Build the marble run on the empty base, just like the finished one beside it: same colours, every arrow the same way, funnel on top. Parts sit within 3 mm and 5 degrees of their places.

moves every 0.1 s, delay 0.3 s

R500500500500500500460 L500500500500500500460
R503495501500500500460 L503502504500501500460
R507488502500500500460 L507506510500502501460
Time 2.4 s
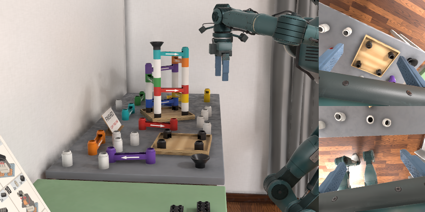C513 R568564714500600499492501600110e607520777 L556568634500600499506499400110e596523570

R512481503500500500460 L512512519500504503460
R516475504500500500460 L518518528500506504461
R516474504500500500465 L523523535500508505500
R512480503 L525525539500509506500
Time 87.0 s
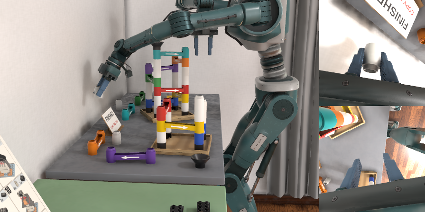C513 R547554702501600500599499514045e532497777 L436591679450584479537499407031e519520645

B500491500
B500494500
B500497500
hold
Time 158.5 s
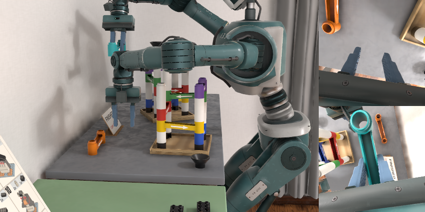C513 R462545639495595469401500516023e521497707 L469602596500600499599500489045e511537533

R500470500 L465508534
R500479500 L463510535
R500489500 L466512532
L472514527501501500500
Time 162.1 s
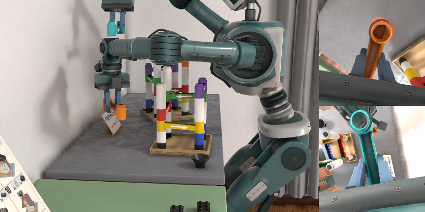C513 R462527639495595469401500515023e523494700 L461590606499600500589501546023e504533544

L526457477499473499500e523483480
L526458477500473499500e523484482
L526459478500473499500
L523464480500476499500
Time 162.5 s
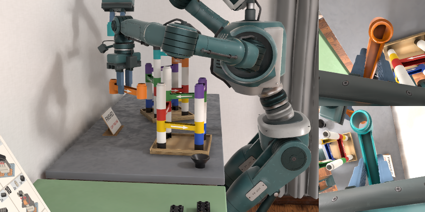C513 R462527639495595469401500515023e523494700 L472572596499600499564501577023e513527534

L519469483500478499500
L514477487500484499500
L509484492500490500500
L504492496
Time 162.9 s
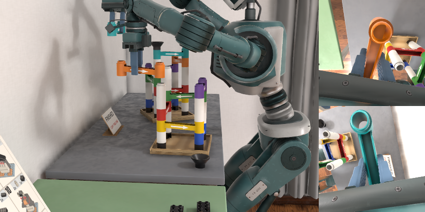C513 R462527639495595469401500515023e523493701 L482555587500600500531500595023e522522527

L502497499
hold
hold
hold
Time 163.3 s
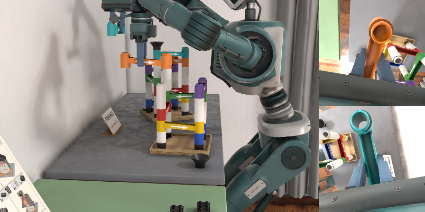C513 R462527639495595469401500516023e523493701 L486549583500600500519500598023e526520524

B495495500
B487488500
B478480500
B471474500
B466470500
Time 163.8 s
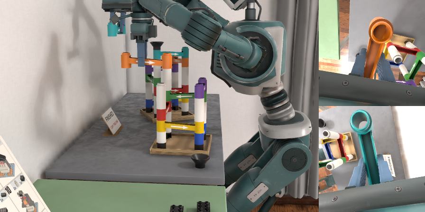C513 R463528640496595470401501515023e524493701 L487550584500600500519500598023e527520525

B466470500
B467471500
B472475500
B479481500
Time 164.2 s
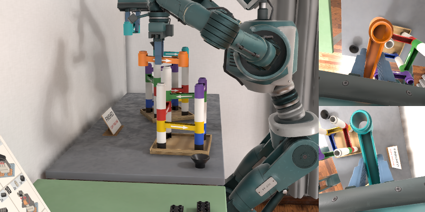C513 R478527650495595469401500515023e536493710 L501549594500600500519500598023e539520534

B489490500
hold
hold
hold
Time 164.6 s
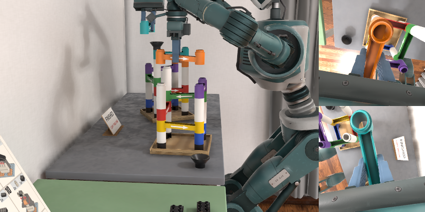C513 R490527659495595469401500516023e550493719 L514549603499600499519501598023e553520543

hold
hold
hold
hold
R500496500e500497500 L500496500e500496500
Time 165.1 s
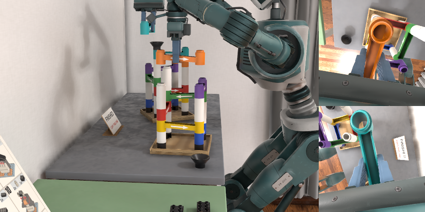C513 R490527658495595469401500515023e551493720 L513549603500600500519500598023e554520544

R500491500e500491500 L500491500e500491500
R500490500e500489500 L500489500e500489500
R500494500e500493500 L500494500
R500498500
L500500500
